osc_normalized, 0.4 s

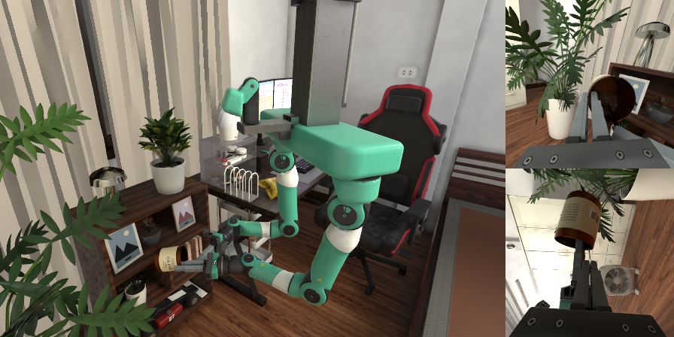R 359 -118 674, 75 66 -3, -4 1 -100, 2. L 429 -94 696, 95 -31 0, -30 -92 25, 5. Base. Camera 456 708 1368, -32 -87 -37, -94 35 1

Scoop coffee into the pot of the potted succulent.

[-0.001, -0.031, 0.015, -0.042, -0.212, 0.026, 0.99, 0.000, 0.000, 0.000, 0.000, 0.000, 0.000, 0.91, 0.000, 0.000, 0.000]
